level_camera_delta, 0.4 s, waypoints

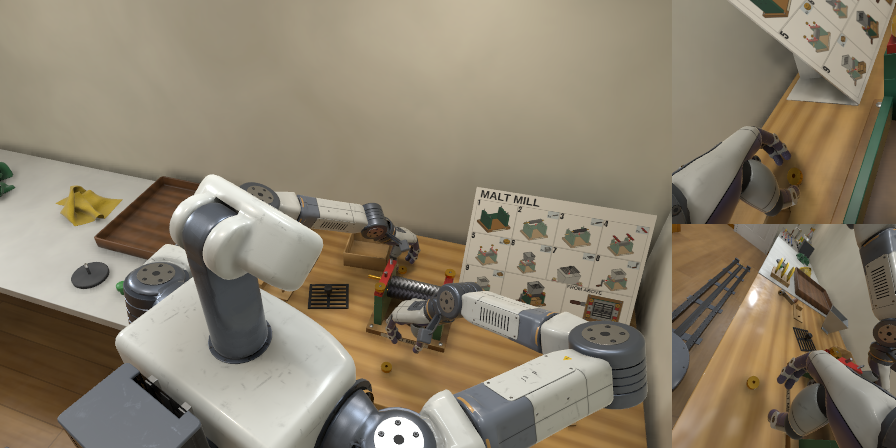R 129 960 747, 0 100 -1, -78 0 63, 37, tips 15 21 125, 24 73 125, 6 73 125, -10 40 66, -22 39 60. L 156 1010 1064, 1 100 0, -79 1 -61, 37, tips 15 -21 124, 24 -73 125, 6 -73 126, -10 -40 66, -21 -39 60. Base. Camera 1780, -2 63 78, 100 3 0

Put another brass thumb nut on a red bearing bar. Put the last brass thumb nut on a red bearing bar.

R464540493501442500499t500500500i500500500m500500500r500500499l501500499 L500500500500500500501t500500500m500500500r500500500l500500500 B500500500
